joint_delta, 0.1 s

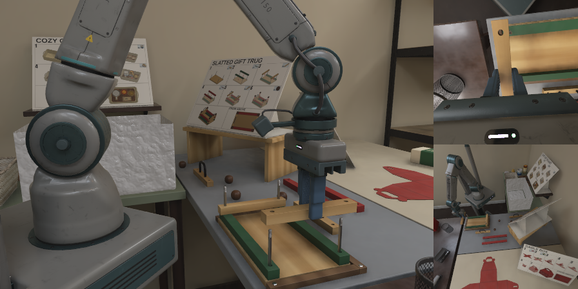R joints 51 18 -16 125 8 38 -27, 231 -357 131, 0 0 -100, 70 71 0, 21. Torso joints 605. Base. Camera -311 -479 350, 86 47 -20, 48 -88 -2

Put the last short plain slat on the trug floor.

R523504496495500501466480 B500500500
